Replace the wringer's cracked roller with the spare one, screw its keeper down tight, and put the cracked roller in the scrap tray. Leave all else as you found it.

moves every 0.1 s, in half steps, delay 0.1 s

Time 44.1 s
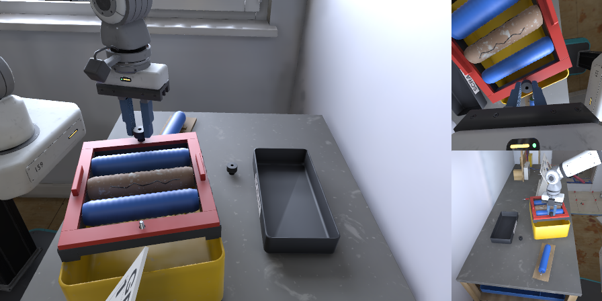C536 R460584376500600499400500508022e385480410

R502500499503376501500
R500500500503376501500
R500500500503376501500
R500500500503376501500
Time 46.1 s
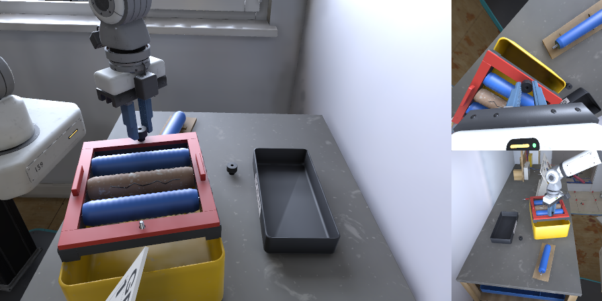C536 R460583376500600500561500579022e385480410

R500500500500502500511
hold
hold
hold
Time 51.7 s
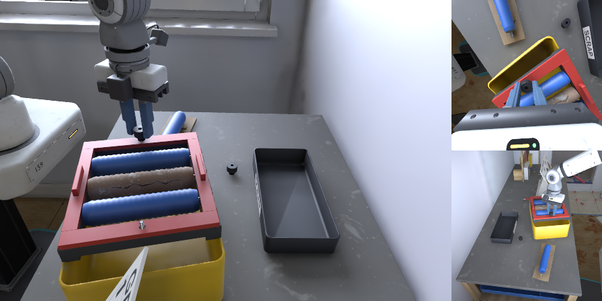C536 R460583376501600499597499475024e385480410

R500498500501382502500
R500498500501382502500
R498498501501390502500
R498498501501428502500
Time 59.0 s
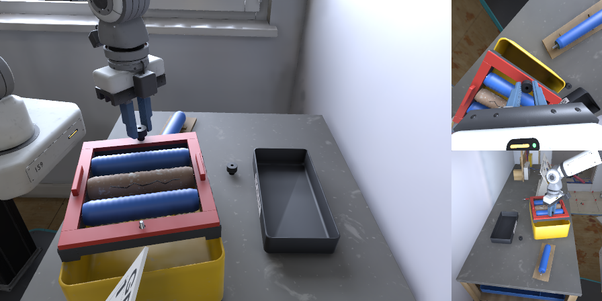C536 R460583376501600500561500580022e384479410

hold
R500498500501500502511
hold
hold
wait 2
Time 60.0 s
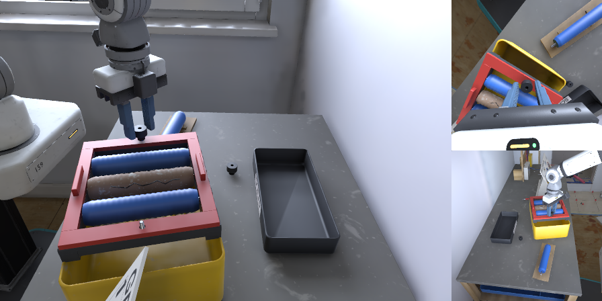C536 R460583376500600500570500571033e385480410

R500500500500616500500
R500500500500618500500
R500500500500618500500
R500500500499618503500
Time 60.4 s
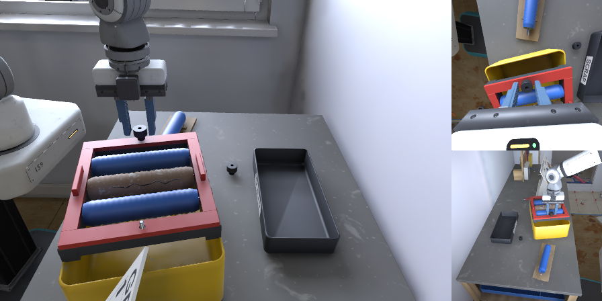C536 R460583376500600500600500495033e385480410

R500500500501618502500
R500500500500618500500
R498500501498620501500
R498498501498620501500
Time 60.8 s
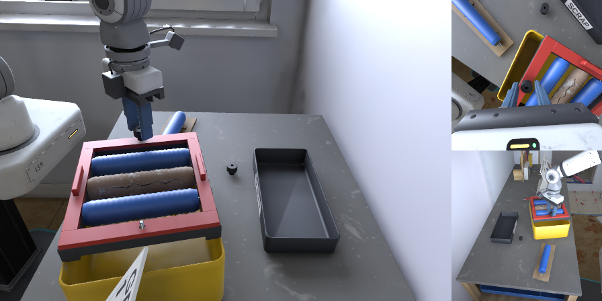C536 R460583376500600500562500421033e385480410

R500500500500618500500
R500500500500618500500
R500500500501618502500
R500498500501618502500
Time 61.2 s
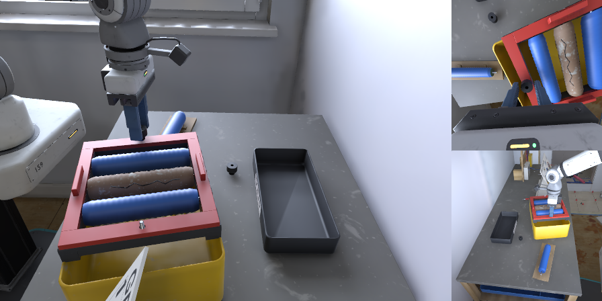C536 R460583376500600500481500402033e385480410

R499500498498618501500
R499500498498618501500
R500500500500618500500
R500498500500618500500
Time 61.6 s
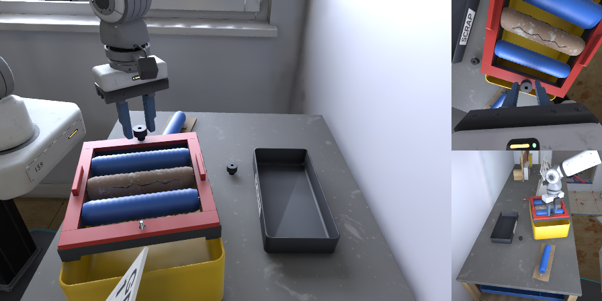C536 R460583376500600500413500450033e385480410

R500498500498618501500
R501500502498618501500
R501500502500618500500
R500500500500618500500
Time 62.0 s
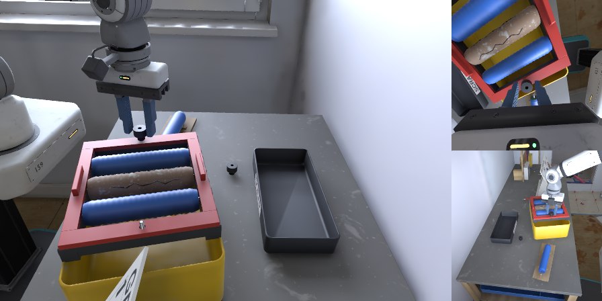C536 R460583376500600500405500533033e385480410

R499500498500620500500
R500500500500594500467
R500500500500548500500
hold
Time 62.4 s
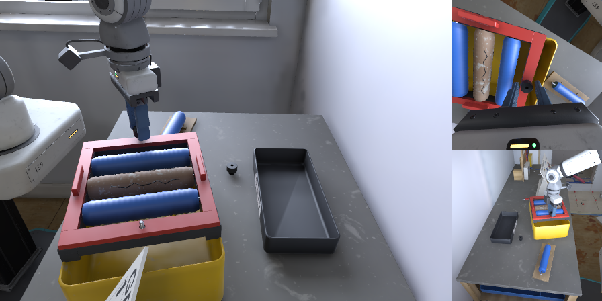C536 R460583376500600500448500585033e385480410

hold
hold
hold
R500500500500474500500
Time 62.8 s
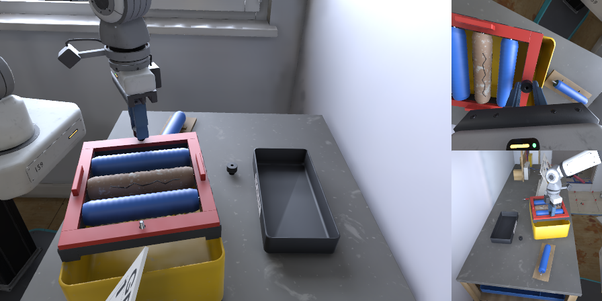C536 R460583376500600500453500588023e385480410

R500498500500428500500
R500498500500394500500
R500500500500384500500
R500500500502382499500
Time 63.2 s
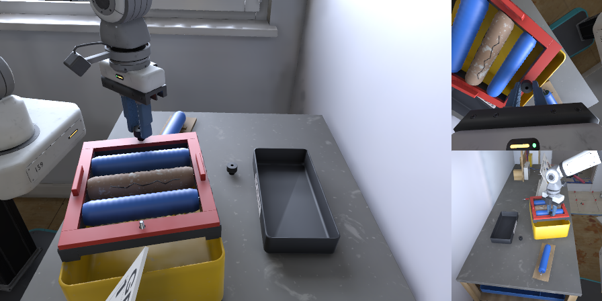C536 R460583376500600500414500551023e385480410

R500498500502382499500
R500498500502382499500
R500498500502382499500
R498498501502382499500
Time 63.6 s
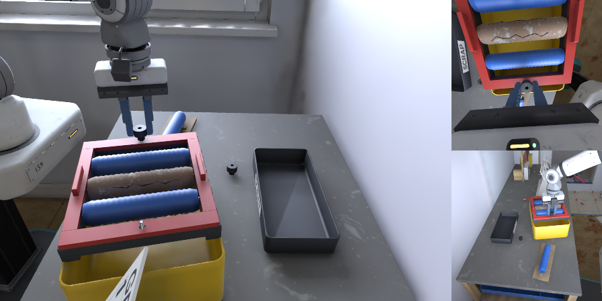C536 R460583376500600500405499469023e385480410

R498500501502382499500
R498500501502380499500
R498498501503380501500
R498498501503382501500
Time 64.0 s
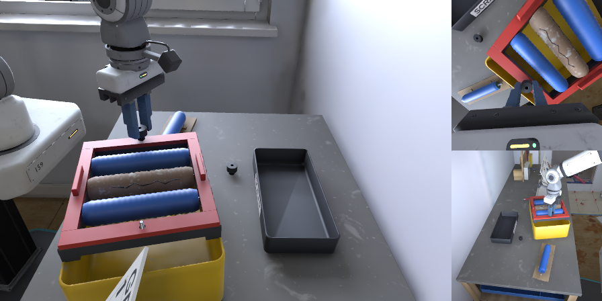C536 R460583376500600499462499408023e385480410

R498498501503382501500
R498498501503382501500
R498500501503382501500
R498500501503382501500
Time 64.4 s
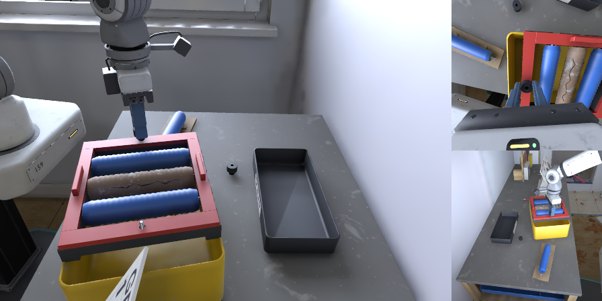C536 R460583376501600499544499410023e384479410

R500500500504382502500
R500498500504382502500
R500498500503380501500
R500498500501380502500
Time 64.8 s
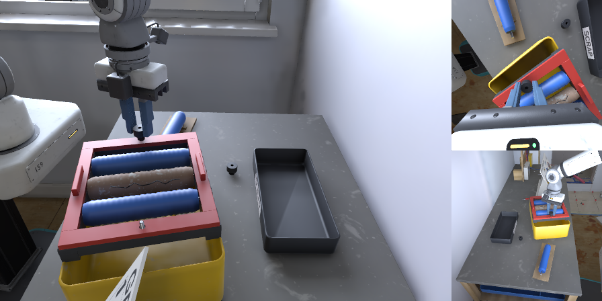C536 R460583376501600500597499475023e384480410

R500500500501382502500
R500500500501382502500
R500500500501382502500
R500500500501408502500
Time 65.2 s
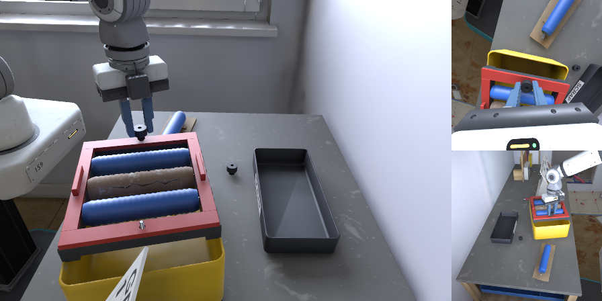C536 R460583376501600500582500557023e384480410

R500500500501452502500
hold
hold
hold
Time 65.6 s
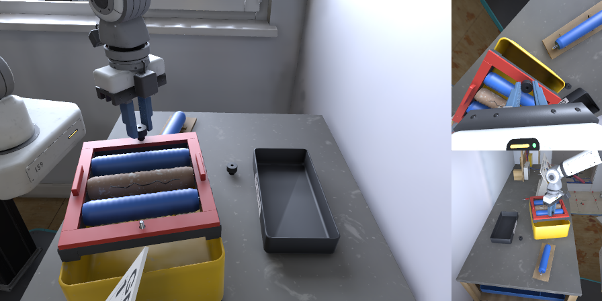C536 R460583376500600500561500580023e385480410

hold
R500500500500500500510
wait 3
R500498500500508500500
R500498500501548502500
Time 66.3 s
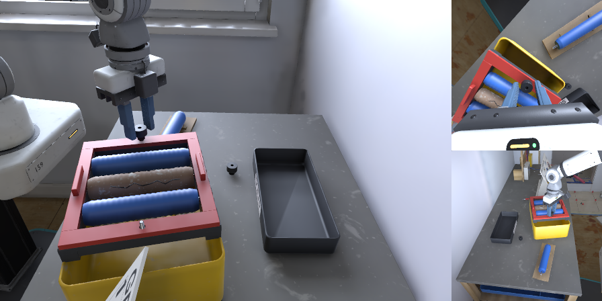C536 R460583376500600500561500580033e385480410

R500500500499590503500
R500500500498614501500
R498500501498618501500
R498498501500618500500
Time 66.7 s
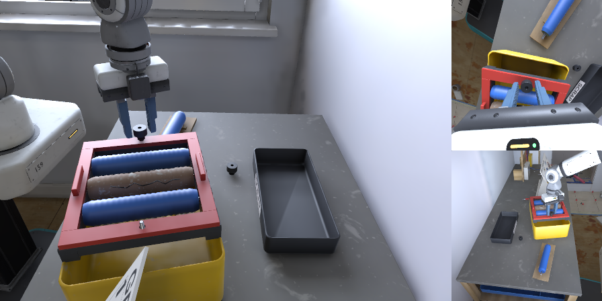C536 R460583376500600500593500537033e385480410

R500500500500618500500
R500500500498618501500
R500500500498618501500
R500500500500618500500
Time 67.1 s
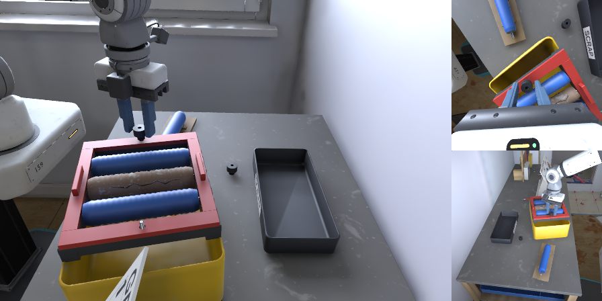C536 R460583376500600500589500454033e385480410

R500500500500618500500
R500498500500620500500
R500500500500620500500
R500500500500618500500
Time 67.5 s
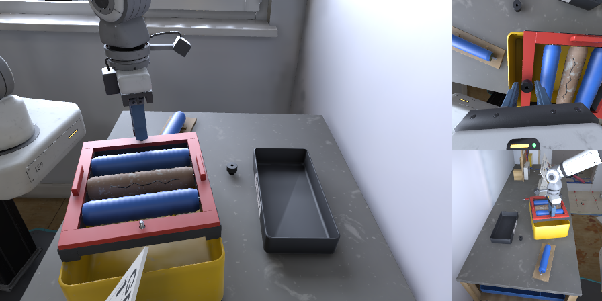C536 R460583376500600500523500403033e385480410

R500500500501618502500
R500500500501618502500
R499500498498618501500
R499498498498618501500
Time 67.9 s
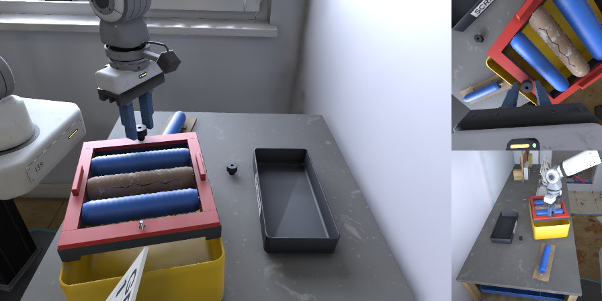C536 R460583376500600500442500419033e385480410

R500498500500618500500
R500500500500618500500
R500500500500618500500
R501500502500618500500
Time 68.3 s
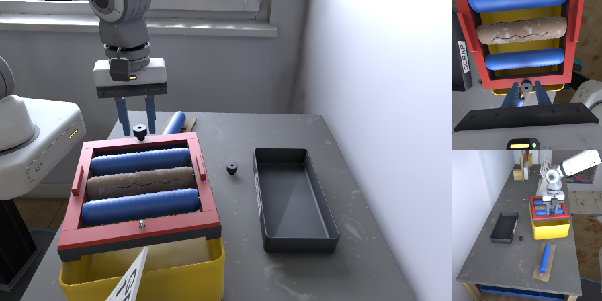C536 R460583376500600500400500491033e385480410

R500500500500618500500
R500500500498618501500
R500500500498612501467
R500500500500572500500
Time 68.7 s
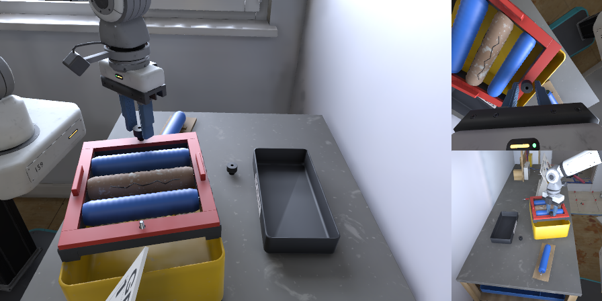C536 R460583376500600500428500569033e385480410

hold
R500498500500504500500
hold
hold
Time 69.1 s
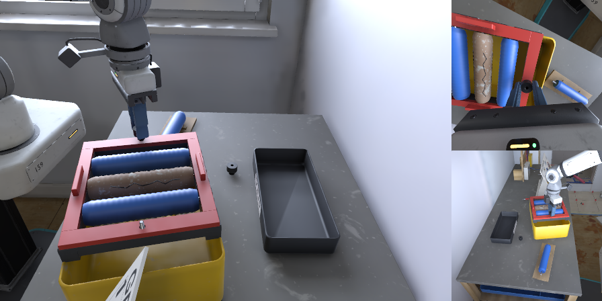C536 R460583376500600500453500588023e385480410

R500498500500492500500
R500498500500452500500
R500498500500408500500
R500498500502386499500
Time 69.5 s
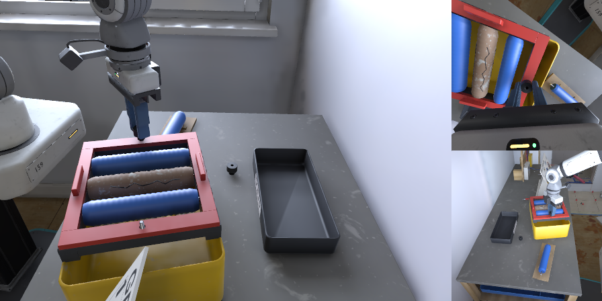C536 R460583376500600500434500575023e385480410

R500498500502382499500
R500498500502382499500
R500498500502382499500
R500498500502382499500
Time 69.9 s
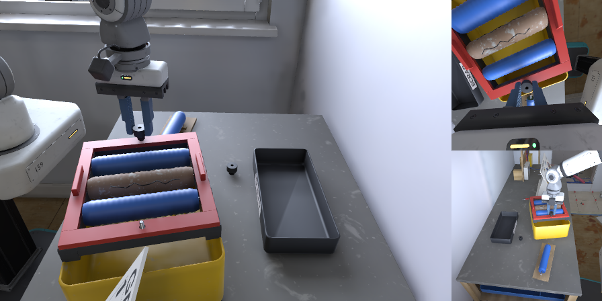C536 R460583376500600500400500500023e385480410

R500498500502382499500
R500496500502382499500
R500496500502382499500
R500496500503382501500
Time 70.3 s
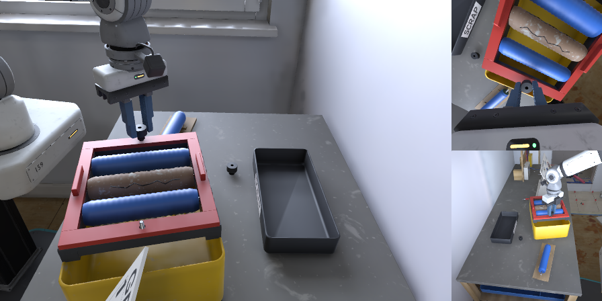C536 R460583376500600499434500425023e385480410

R500496500503380501500
R500496500502380499500
R500496500502382499500
R500496500502382499500
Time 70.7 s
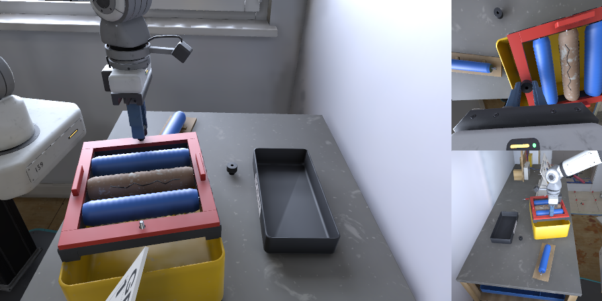C536 R460583376500600499514499401023e385480410

R500496500502382499500
R498496501503382501500
R498496501503382501500
R498496501503382501500
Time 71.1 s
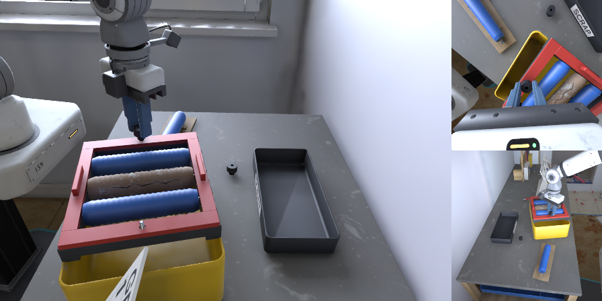C536 R460583376500600499584499445023e384480410

R498496501503382501500
R500496500503380501500
R500500500502380499500
R500500500500382500500
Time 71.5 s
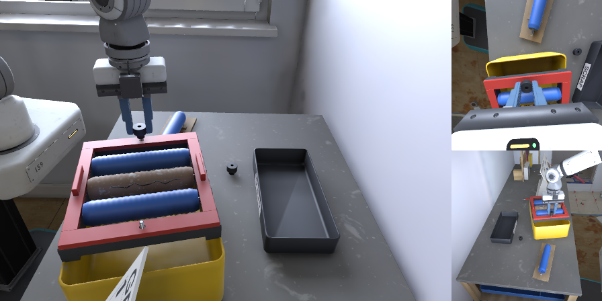C536 R460582376500600500596500528023e384479410

R497498499500390500500
R500498500500430500500
R500500500500472500500
hold
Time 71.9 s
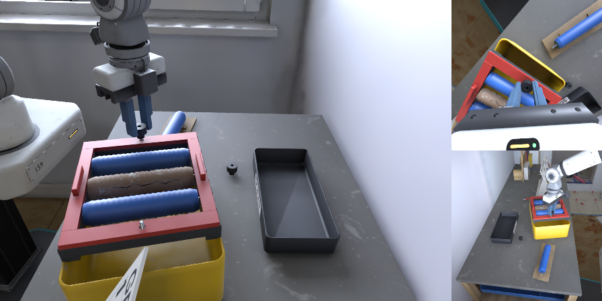C536 R460582376500600500561500579023e384480410

hold
hold
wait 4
R500480500500504500500
R505462504500514500500
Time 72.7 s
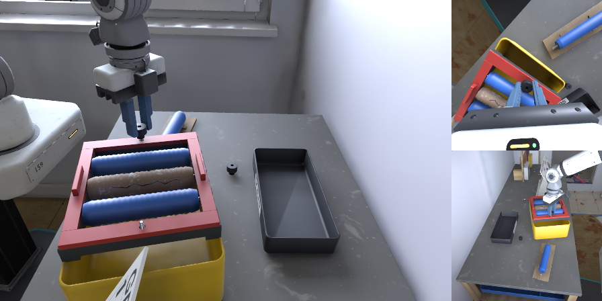C536 R460582376500600500561500579023e385480410

R519456528500544500500
R537464555500574500500
R555478577500594500500
R562492589500602500500
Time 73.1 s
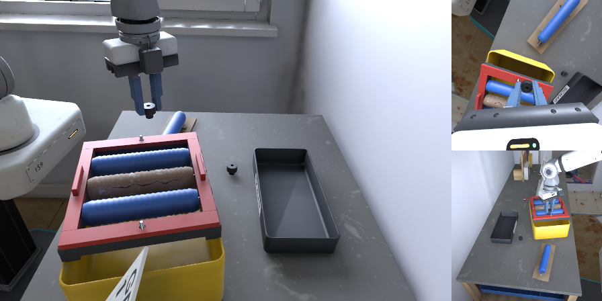C536 R466573384500600500586500551023e383479412

R565500594500604500500
R566502595500606500500
R564506592500606500500
R561514587500606500500
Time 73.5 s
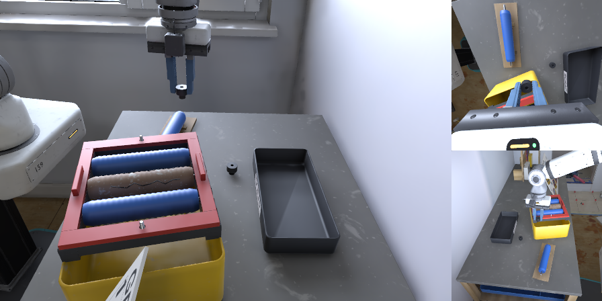C536 R479573403500600499598500478023e391481416

R550538572502606499500
R538566556502604499500
R524594532500592500500
R511612514500578500500
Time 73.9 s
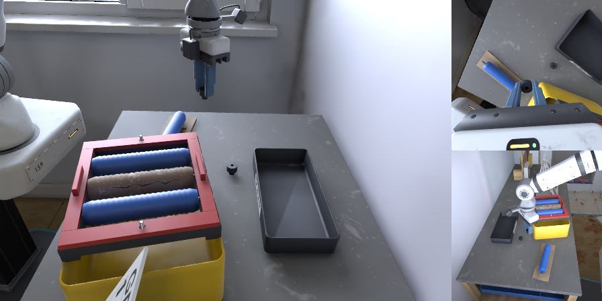C536 R489583418500600500557500418023e402485420

R503620501499560498500
R499618498499542498500
R500602500500522500500
R500582500
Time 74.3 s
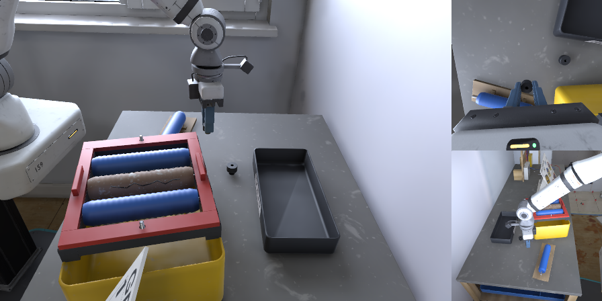C536 R490608418500600500521500402023e414492420

R499554498
R499534498499500498517
R500516500
hold
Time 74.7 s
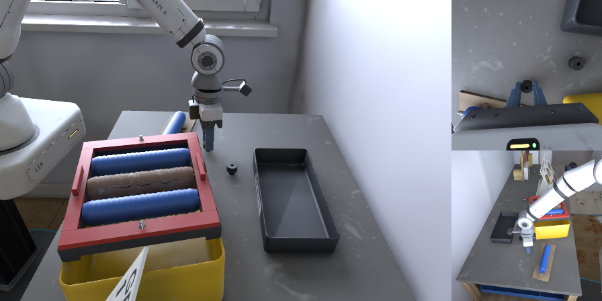C536 R490619418500600500520500402025e420496420

hold
hold
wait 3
R500472500
R500442500
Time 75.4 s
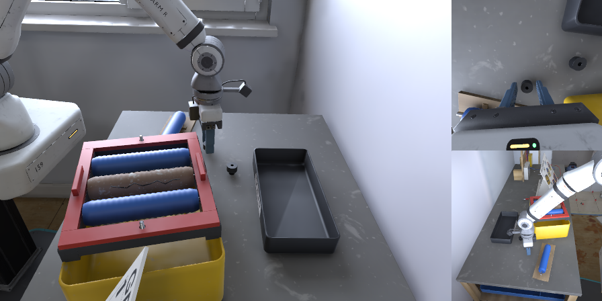C536 R490619418500600500520500402040e421497420

R498406501502510499500
R498386501500524500500
R499374498501532502500
R498372497501538502500
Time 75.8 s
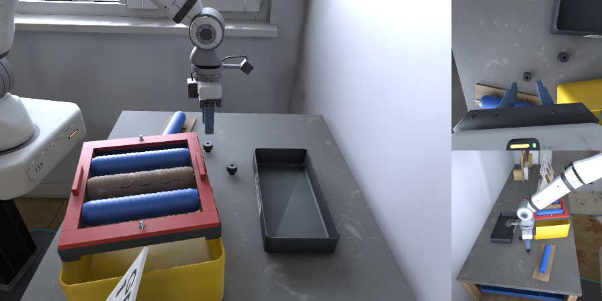C536 R490602418501600500512500401040e412490420

R488374484500544500500
R473384467498550501496
R454414439500556500500
R439450413501558502492
